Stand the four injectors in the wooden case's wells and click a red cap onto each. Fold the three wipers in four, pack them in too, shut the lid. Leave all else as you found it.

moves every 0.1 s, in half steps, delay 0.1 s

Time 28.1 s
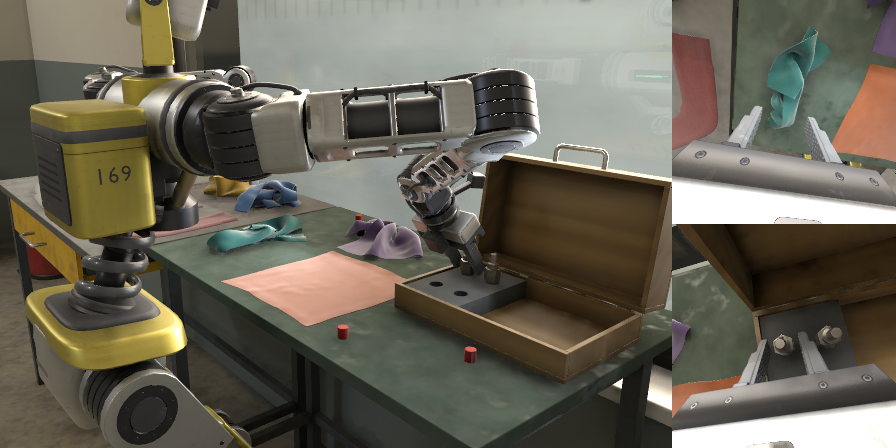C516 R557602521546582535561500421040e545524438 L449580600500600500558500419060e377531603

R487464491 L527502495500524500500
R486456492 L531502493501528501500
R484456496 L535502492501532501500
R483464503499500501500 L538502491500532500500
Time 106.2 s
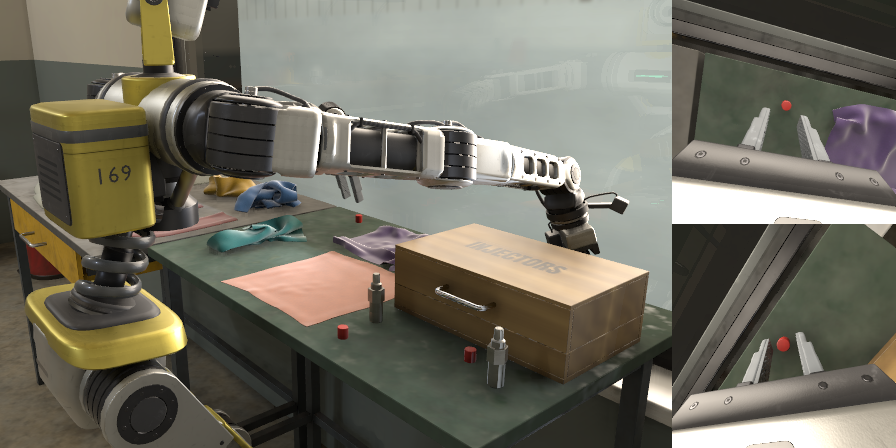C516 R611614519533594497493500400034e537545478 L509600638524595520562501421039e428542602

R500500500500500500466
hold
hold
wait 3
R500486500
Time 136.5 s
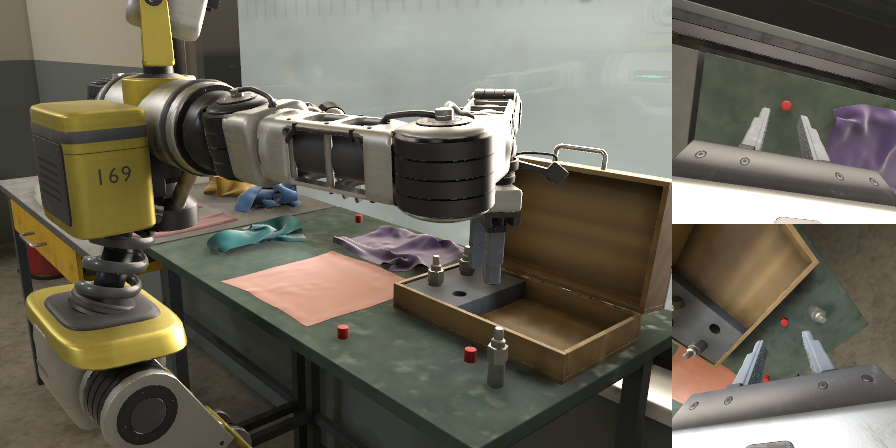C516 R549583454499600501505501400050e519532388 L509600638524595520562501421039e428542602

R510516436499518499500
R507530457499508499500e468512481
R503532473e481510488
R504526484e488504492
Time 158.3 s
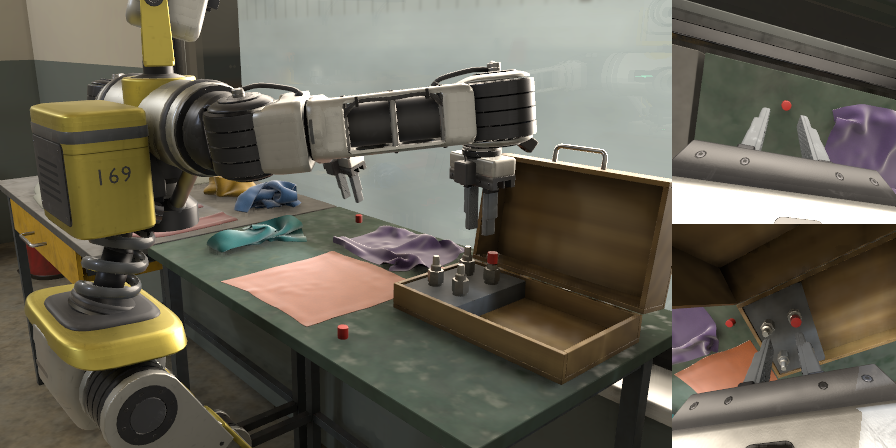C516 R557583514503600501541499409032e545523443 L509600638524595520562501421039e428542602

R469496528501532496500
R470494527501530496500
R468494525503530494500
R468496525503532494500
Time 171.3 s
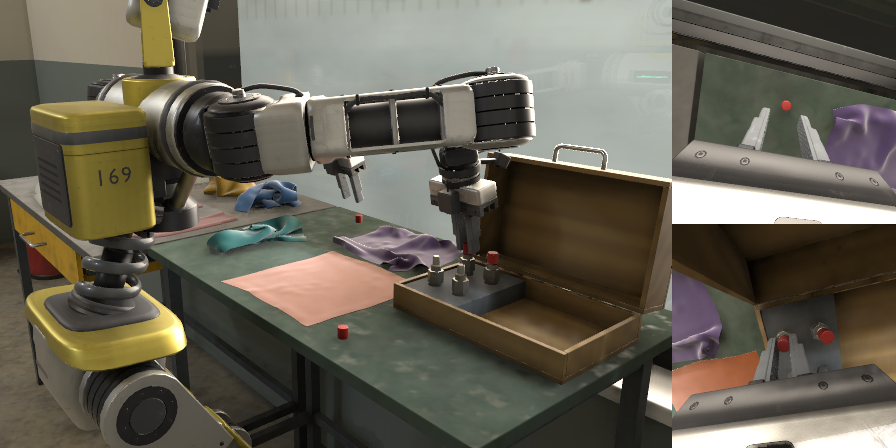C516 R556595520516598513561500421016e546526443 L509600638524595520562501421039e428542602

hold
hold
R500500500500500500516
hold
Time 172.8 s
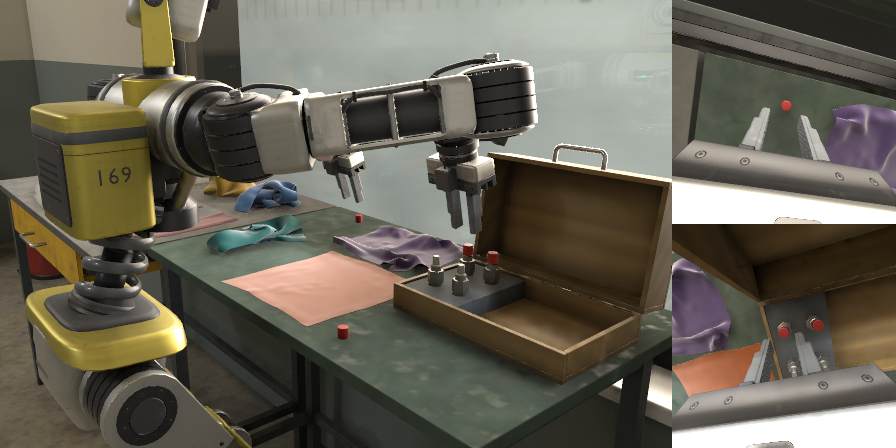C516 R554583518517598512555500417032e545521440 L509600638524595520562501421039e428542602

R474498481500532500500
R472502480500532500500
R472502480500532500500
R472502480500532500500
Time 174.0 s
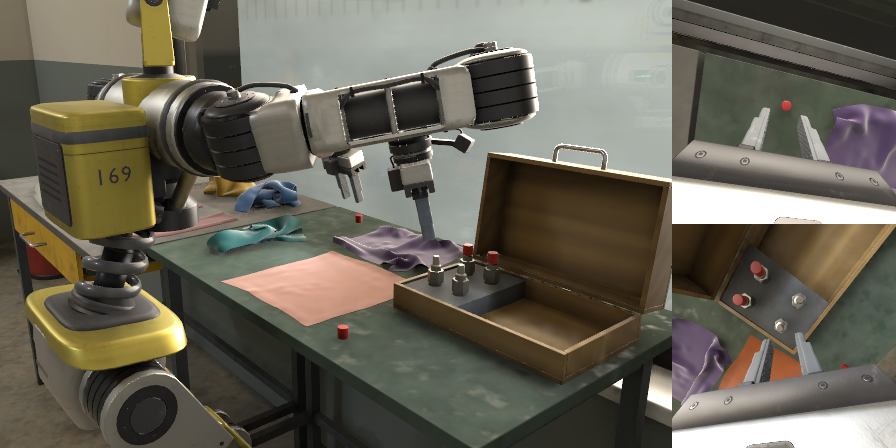C516 R535583506521598498486501401032e544518439 L509600638524595520562501421039e428542602

R471502481499532501500
R471502481500532500500
R471502481500532500500
R471502481500532500500
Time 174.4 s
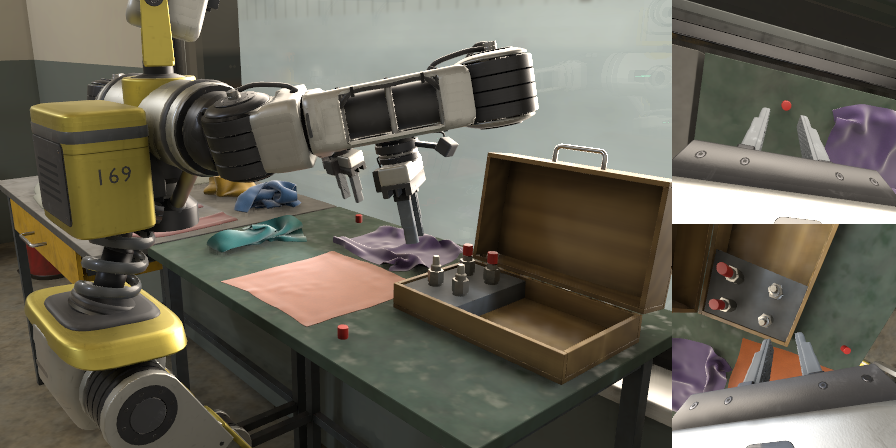C516 R528584501520598492460500408032e544518440 L509600638524595520562501421039e428542602

R471502481500532500500
R471500481501532501500e497492503
R471500481501532501500
R471502481500532500500
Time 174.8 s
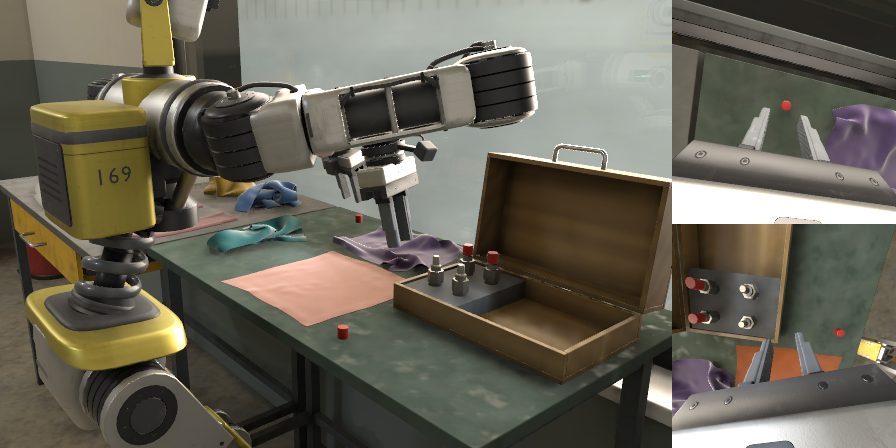C516 R522584497517598488441501419032e544517440 L509600638524595520562501421039e428542602

R471504478499532501500
R474508478499532501500
R475512480499532499500
R477516478499530499500
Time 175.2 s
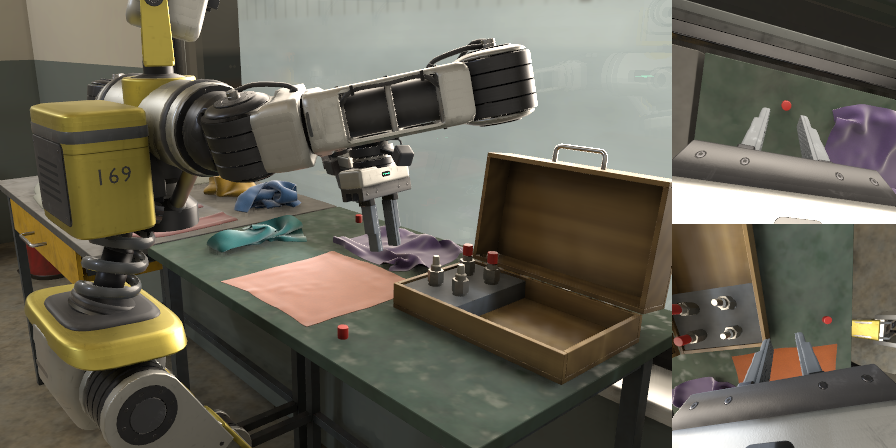C516 R516585493514598484423500436032e544518441 L509600638524595520562501421039e428542602

R477516478497530500500
R477516478497532500500
R477516478497532500500
R477516478499532499500
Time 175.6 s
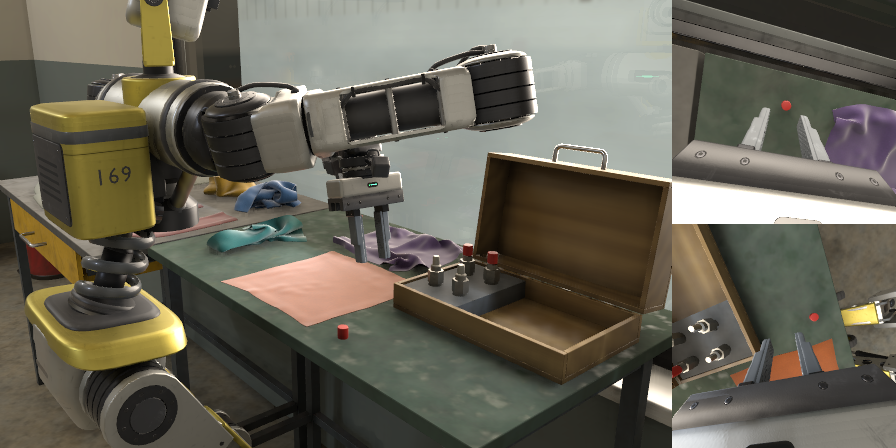C516 R510589487509597479409500459032e545520441 L509600638524595520562501421039e428542602

R477514478499532499500
R477514478497532500500e500502500
R478516480497532500500
R477520481499530499500
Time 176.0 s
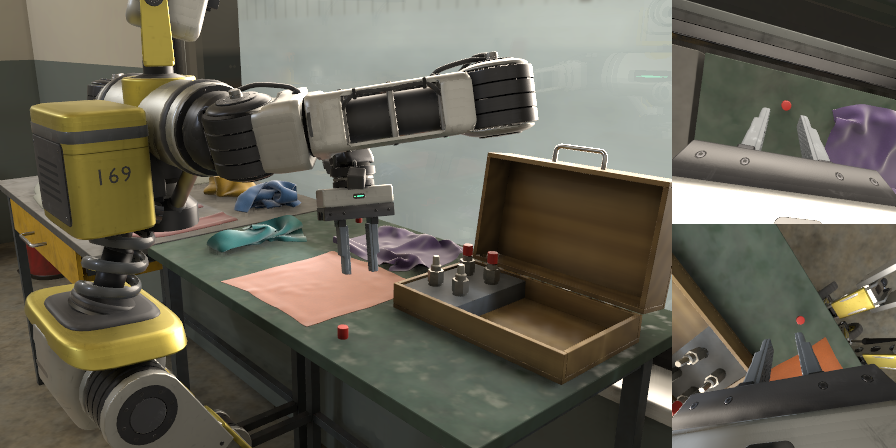C516 R506592483505597476402500479032e545521441 L509600638524595520562501421039e428542602

R478524480499528499500
R482534484499518499500
R485542486500508500500
R490540490
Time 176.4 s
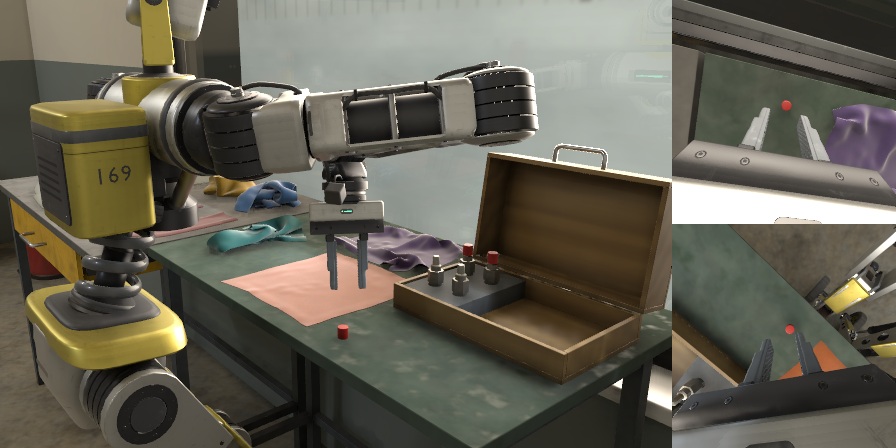C516 R501600479502597474400501497032e546526441 L509600638524595520562501421039e428542602

R494532495
R497518497
hold
hold
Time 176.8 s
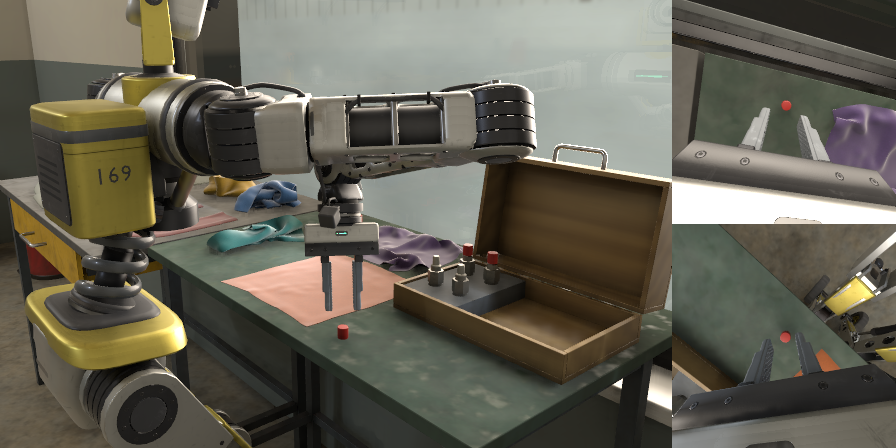C516 R500604478501597475400501497032e546529442 L509600638524595520562501421039e428542602

hold
R501504501 L501506501
R500510500 L504514501500500500503
R500516500499500501500 L506524503
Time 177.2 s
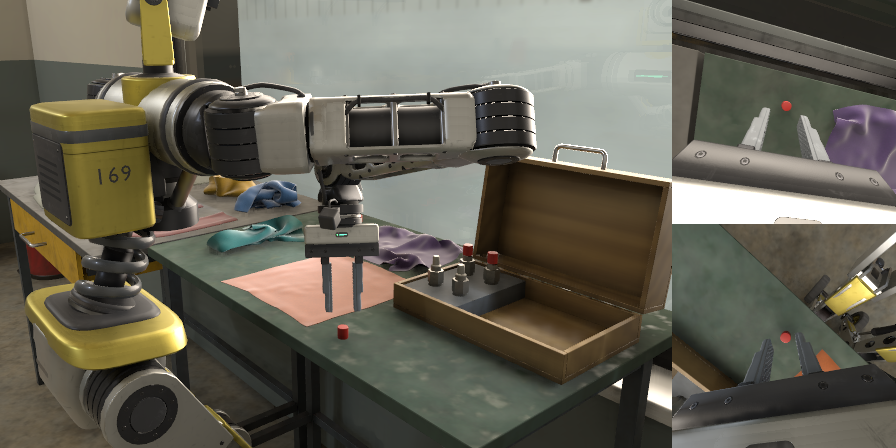C516 R500605478501597475400500497032e546530442 L509602638524595520562501421042e429543602

R500520500 L509530503500500500492
R499526499 L510534504
R499528499 L510536504
R500524500 L510532504499500499500
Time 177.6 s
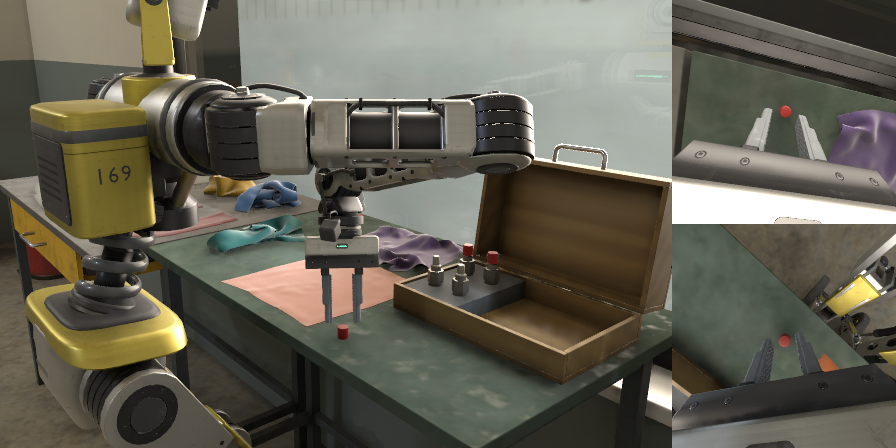C516 R500610478501597474400500497032e546533443 L511609639524595520562501421034e432546600

R500518500 L507528504
R500514500e500502506 L506520503
R500510500 L503514503500500500503
R500506500 L503506500
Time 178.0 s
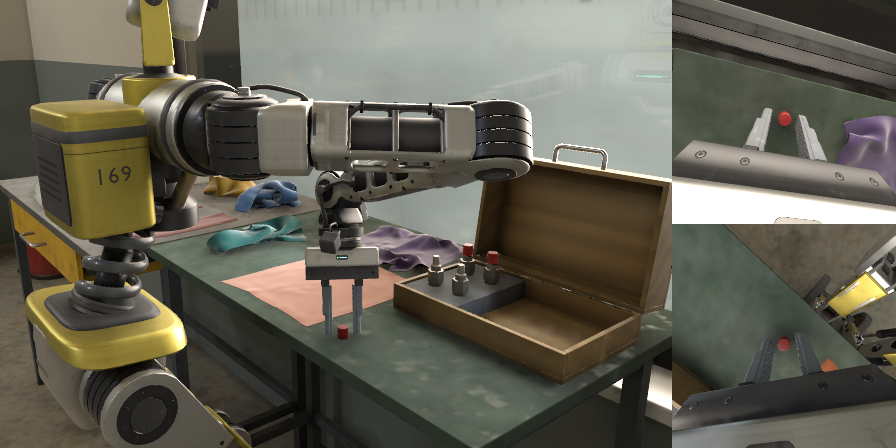C516 R500614478501597474400500497032e546534444 L512614640524595519562500421037e435549598

R500502500 L500502500500500500495
L500500500
hold
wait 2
R500500500500500500468 L500500500500500500468
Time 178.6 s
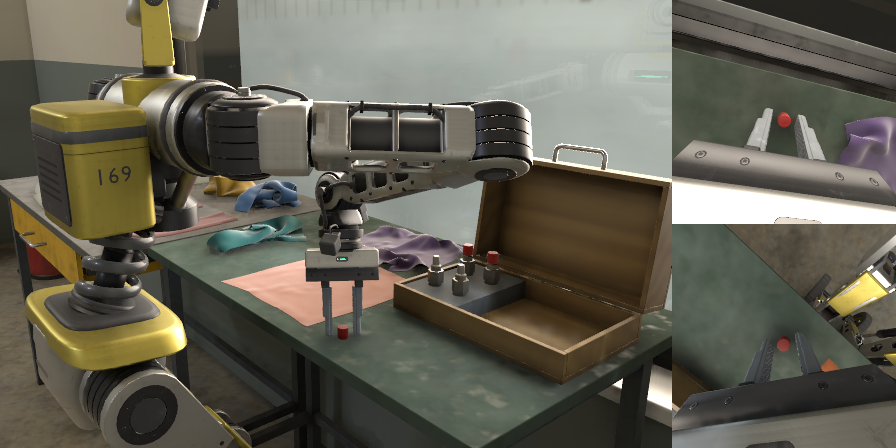C516 R500614478501597474400500497032e546534444 L512614640524595519562500421032e435549598

hold
hold
hold
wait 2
R500484500 L500494500
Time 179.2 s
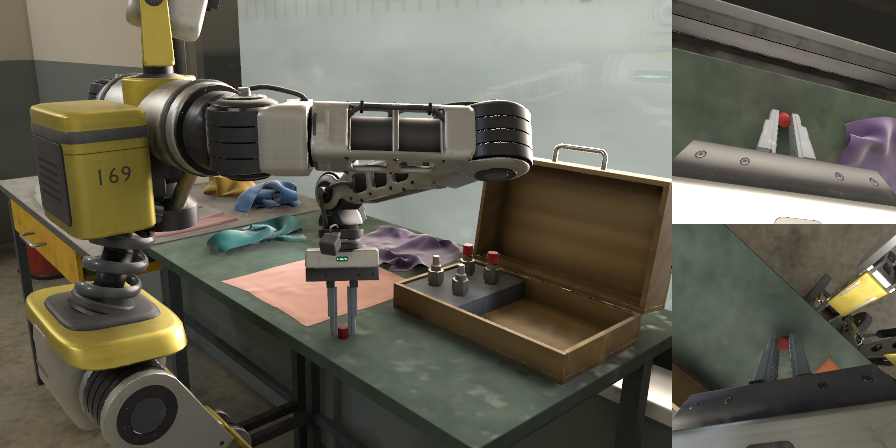C516 R500614478501597474400500497016e546534444 L512614640524595519562500421016e435549598

R503468503 L499486499
R507452504 L499476499
R512442505499498501500 L497472497
R523444508500486500500 L496468496
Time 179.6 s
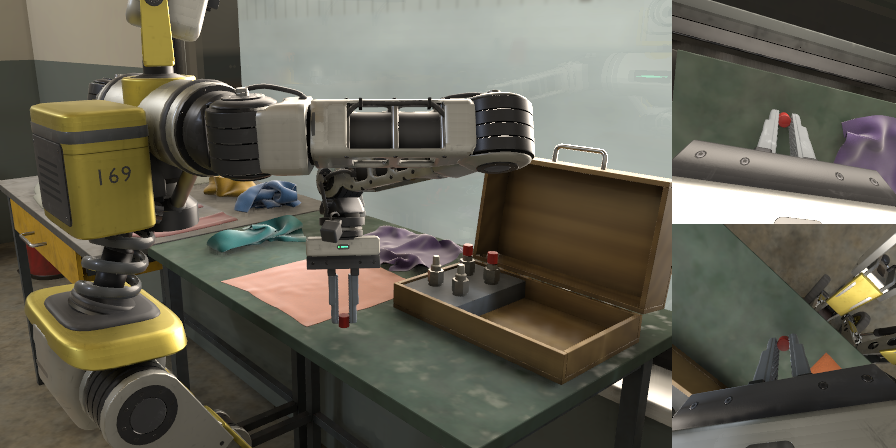C516 R501606479501597474400500496016e546529441 L512610639524595519562500421016e434547599

R533452511500476500500 L496466496
R543460513500472500500 L495466493
R547464514499470499500 L497468489e486476509
R547466514499468499500 L495472487500502500500e486480509
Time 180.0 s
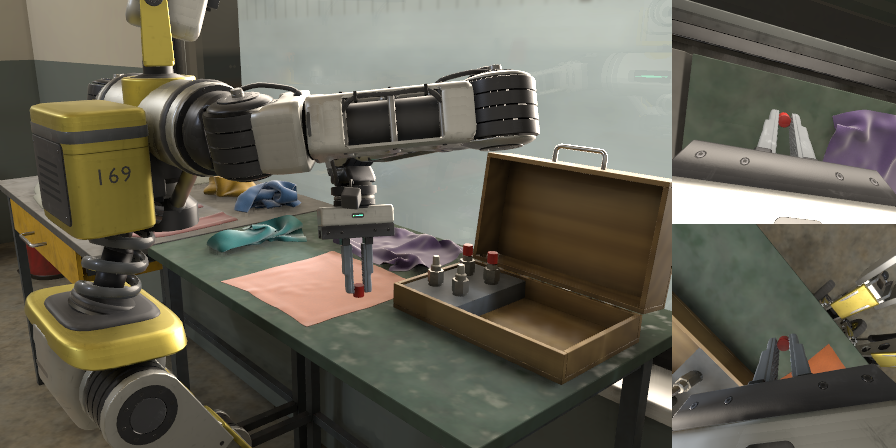C516 R509596481505597475402500479016e545523437 L511603638524595519562500421016e431543601

R549466515500468500500 L495476482500506500500
R550466514500468500500 L495480476500510500500
R547468514500468500500 L493480472500510500500
R543472513500468500500 L493484469499510501500
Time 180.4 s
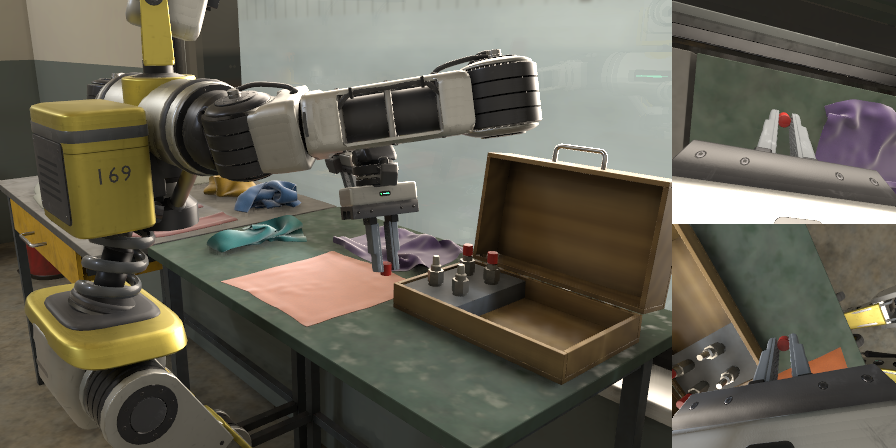C516 R520588484511597477410500456016e544519433 L510598634525595518557500418016e426541603

R540476513500470500500e494484492 L493488466499512501500
R534484513500470500500 L493490463500512500500
R526492510500468500500 L493488463500512500500
R523498510500468497500 L493488466500512500500
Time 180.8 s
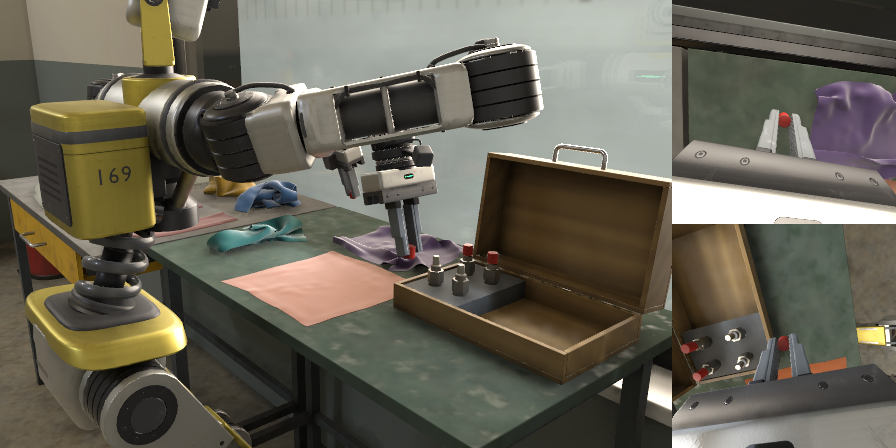C516 R528584487516597480423499436016e543517431 L508595626527595516550500414016e422540604

R522500509501470499500 L494488465499512499500
R520500511500470500500 L492488465500512500500
R520498511500468500500 L493488463499512501500
R522498512500468500500 L493488463499510501500
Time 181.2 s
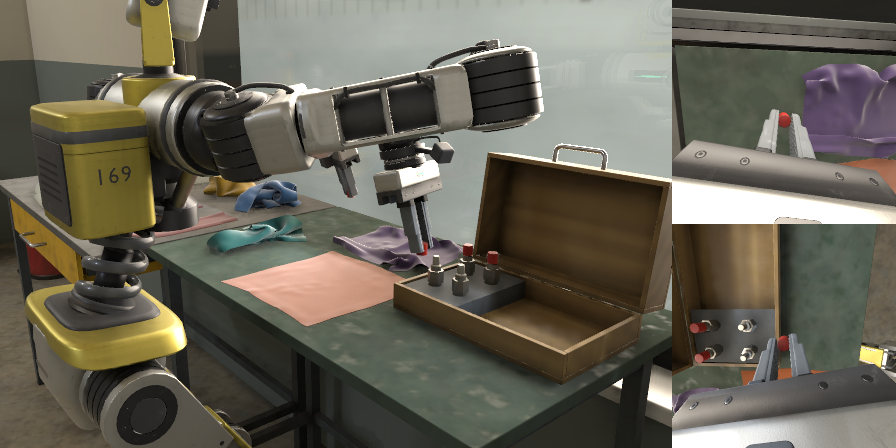C516 R533583489521597485443500418016e543518430 L506592617528595513541500409016e419539605

R522498512500470500500 L492488465500510500500
R520498511500470500500 L492488465500512500500
R520500511500468500500 L494488465500512500500
R520500511500468500500 L494488465500512500500e493492502
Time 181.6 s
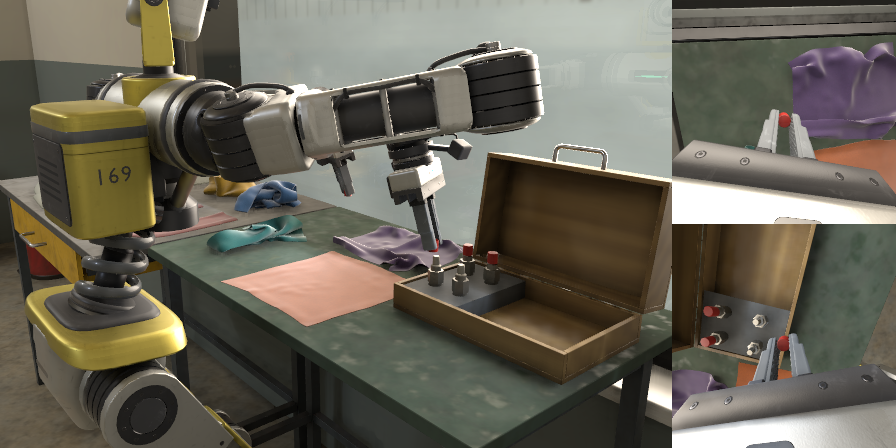C516 R537583491524597489461499408016e543519428 L505589611529595511534500406016e417539606

R520498511500470500500 L492490465500512500500e493490502
R520498511500470500500 L492490465499512501500e493494502
R520500511500468500500 L493490463497512500500e496494502
R520498511500468500500 L493488463500512500500
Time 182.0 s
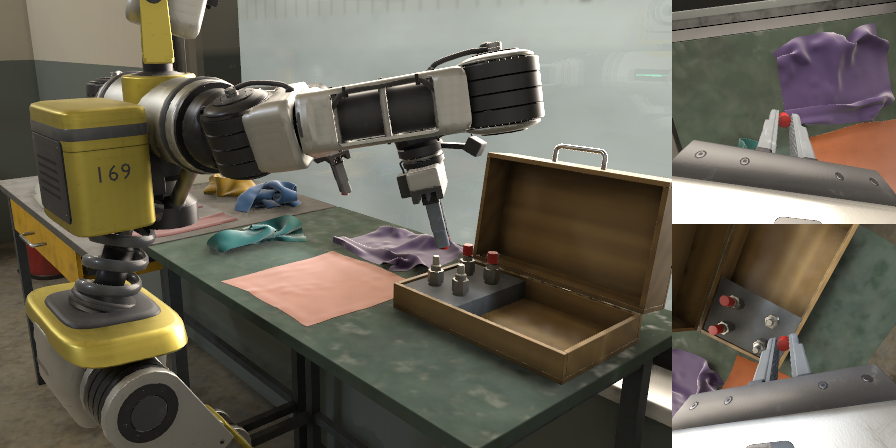C516 R542583494525597495484499401016e542519426 L503587603530595508526500403016e415537606

R520498511501470499500 L493486466500510500500
R520504511501476499500 L493490469500508500500
R519510509500482500500 L493492475500508500500
R517514508 L495494482500506500500
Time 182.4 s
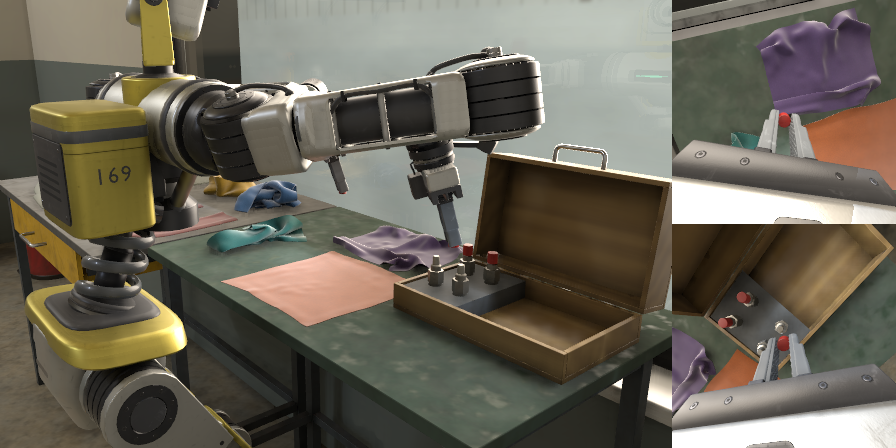C516 R546583496526596501505500400016e542520425 L502584596530595506519500402016e414536606

R517518508 L498496487499504501500
R512512505 L500498492
L500500497500502500500
L500500500
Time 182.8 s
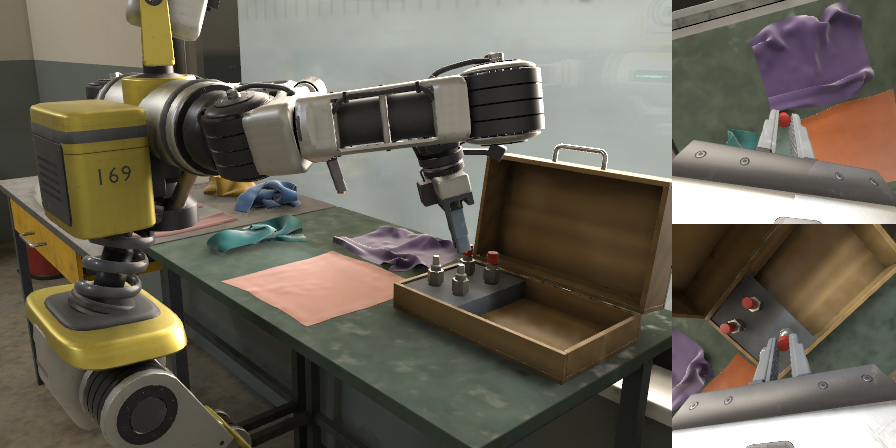C516 R549586497526597501507499400016e542521426 L501584593530595505516500401016e414536606

hold
R500502500
R500506500
R499512499e500496500
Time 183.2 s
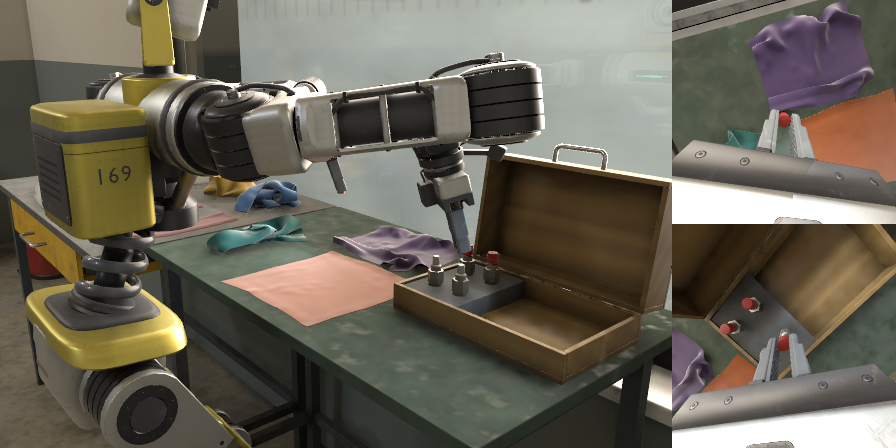C516 R549587497526597501507500400016e543521426 L501584593530595505515500401016e414536606

R499514499
R500512500
R501514499
R501514499
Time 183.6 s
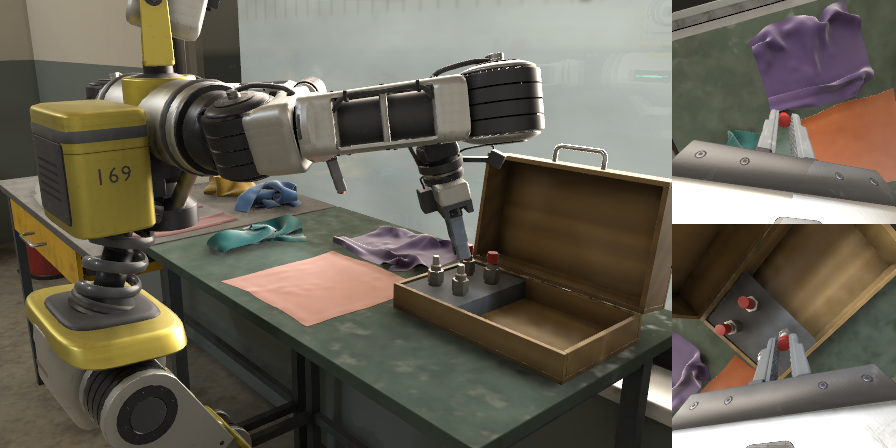C516 R549590497526597501507499400016e543522426 L501584593530595505515500401016e414536606

hold
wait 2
R499500501
R499504501
R500506500
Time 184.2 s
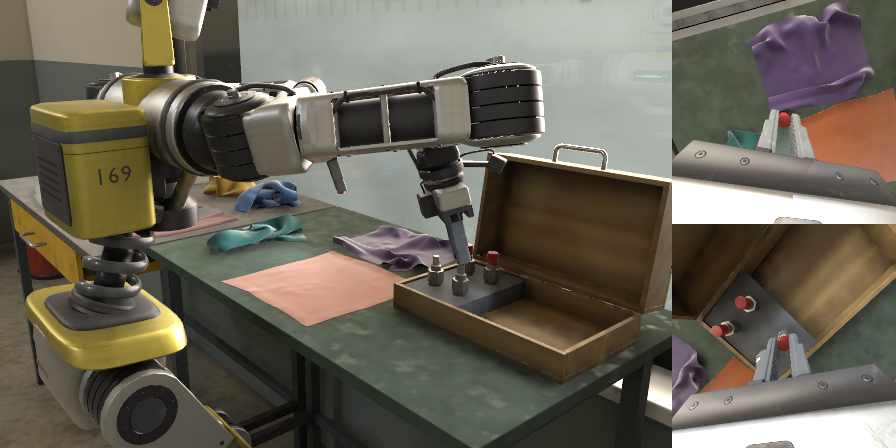C516 R549591497526597501507500400016e543522426 L501584593530595505515500401016e414536606

R500506500
R500504500
R500506500
R500506500
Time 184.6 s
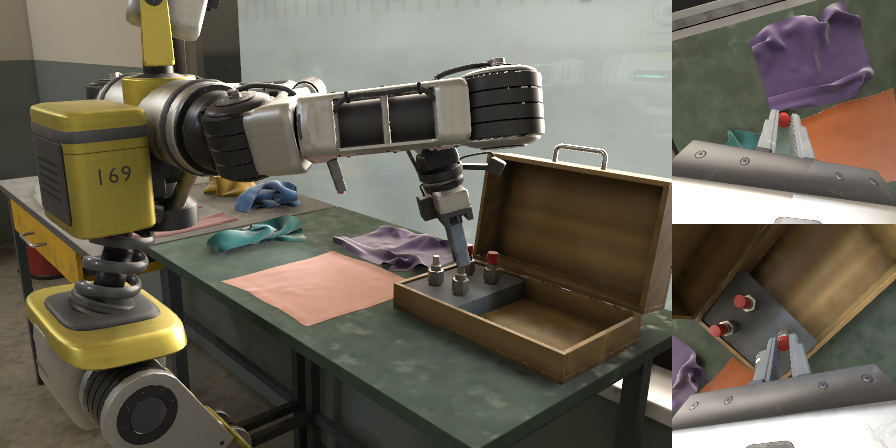C516 R549592497526597501507500400016e543523426 L501584593530595505515500401016e414536606

R500506500
R500506500
R500506500
R500504500
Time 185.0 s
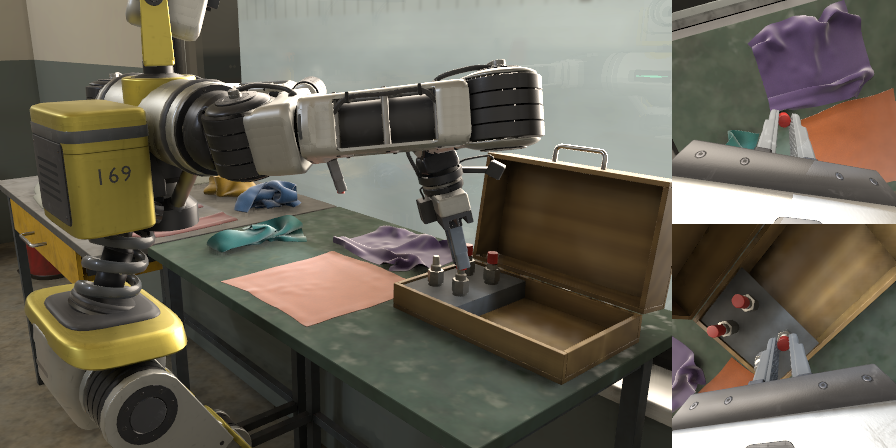C516 R549593497526597501507500400016e543523427 L501584593530595505515500401016e414536606

R500504500
R500506500
R500506500
R500506500
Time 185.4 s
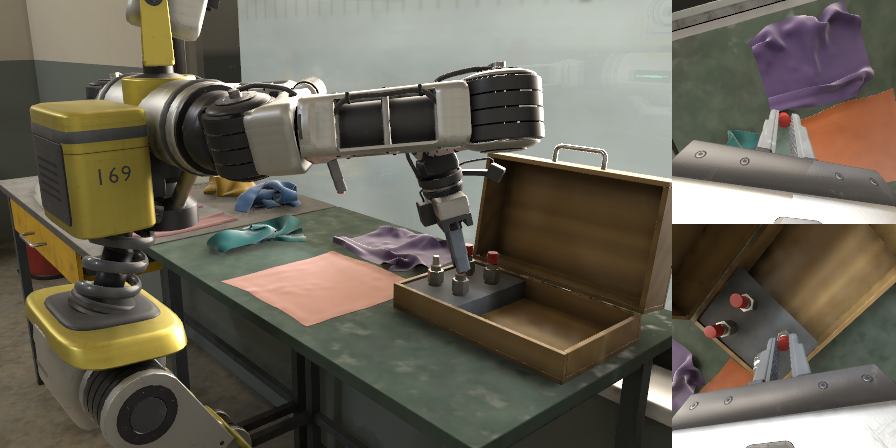C516 R549594497526597501507499400016e543524427 L501584593530595505515500401016e414536606

R500506500
R500506500
R501508499
R501510499
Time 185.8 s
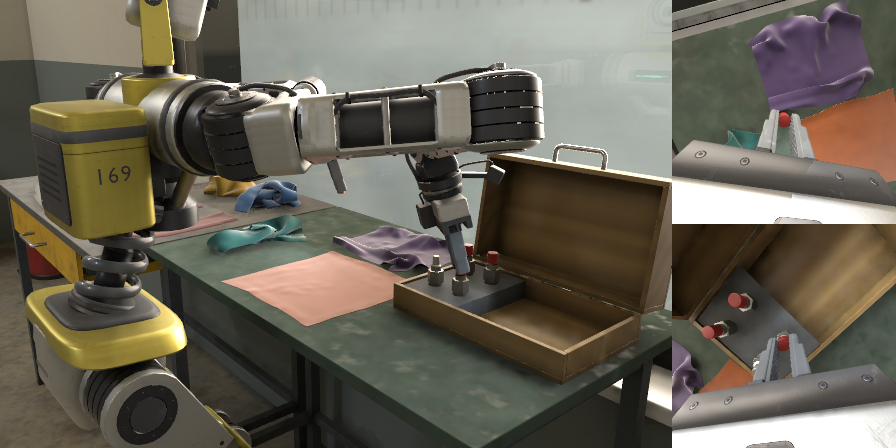C516 R549595497526596502507500400016e543524427 L501584593530595505515500401016e414536606

R501512499
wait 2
R501510499
R501506499
R501502499
R501498499
R500496500
R500492500
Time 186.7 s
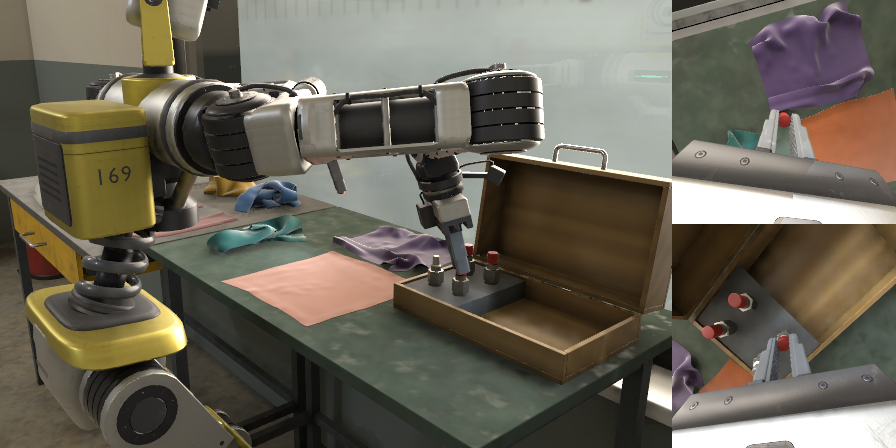C516 R549595497526597502507500400016e543524427 L501584593530595505515500401016e414536606

hold
hold
hold
R500502500
R500506500
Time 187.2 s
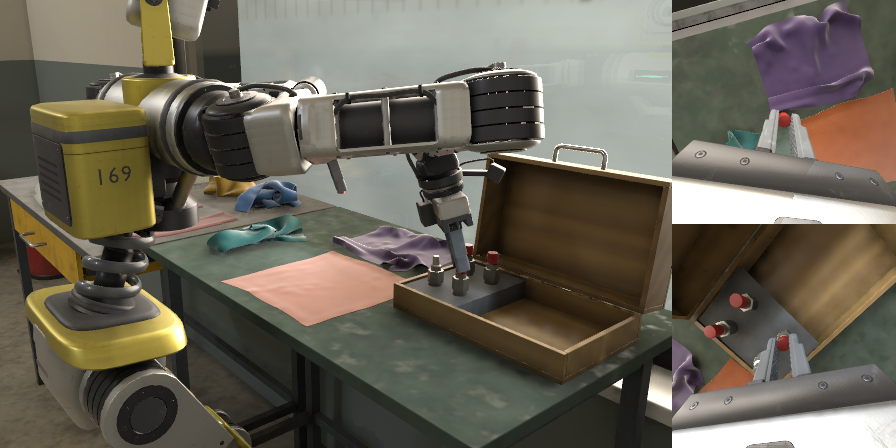C516 R549594497526597501507500400016e543524426 L501584593530595505515500401016e414536606

hold
hold
hold
R500500500500498500516
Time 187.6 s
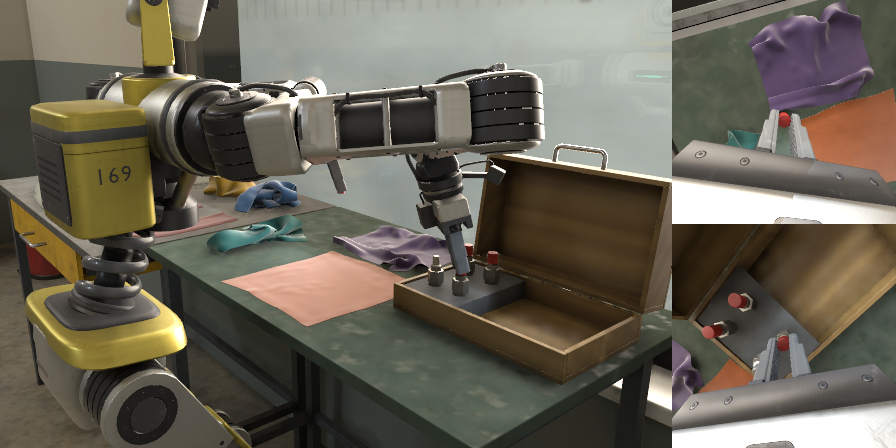C516 R549595497526597501507500400016e543524427 L501584593530595505515500401016e414536606

hold
hold
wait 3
R500490500 L508500486500502500500
R500478500 L516498468500504500500
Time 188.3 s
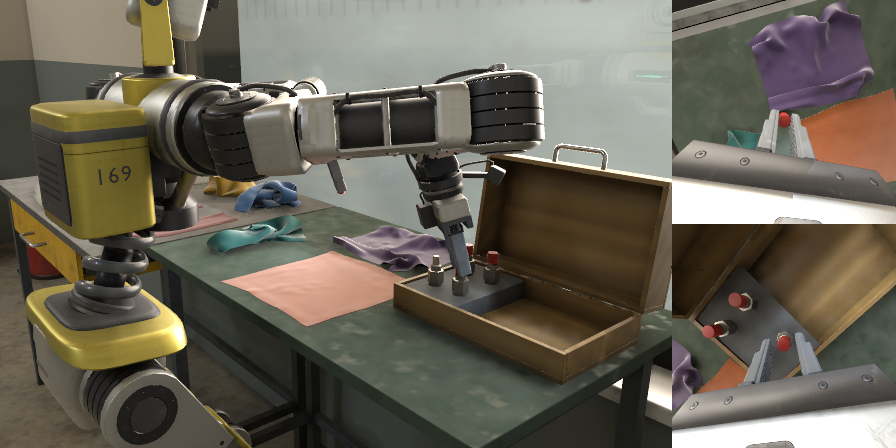C516 R549595497526597502508500400032e543524426 L501584593530595505515500401016e415536606

R501466499 L522498450500506500500
R501458499 L529498437500508500500
R504456496500502500500 L534500425500508500500
R507458490499504501504 L538500418499510499500
